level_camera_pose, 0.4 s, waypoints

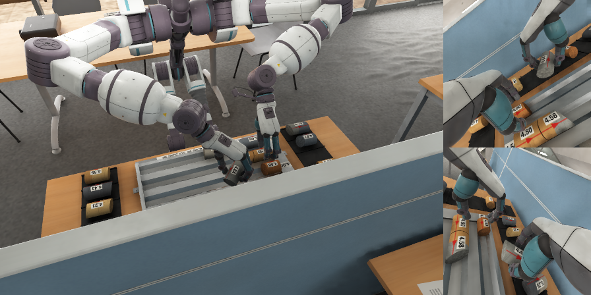R 32 761 647, 9 99 -6, 92 -10 -37, 41, tips 21 27 153, 29 88 154, 6 88 155. L 147 775 765, 2 99 -10, -28 10 96, 49, tips 21 -23 153, 30 -92 155, 6 -92 155. Base. Camera 873, -1 71 71, 100 1 0
R508690412509599494592490463041t500500500i500500500m500500500 L537694441502599490472510596049t500500500i500500500m500500500 B500500500

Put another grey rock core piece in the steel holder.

R504690428506599491563489423026t502530492i501480495m500489497 L559693434502599490472511595049
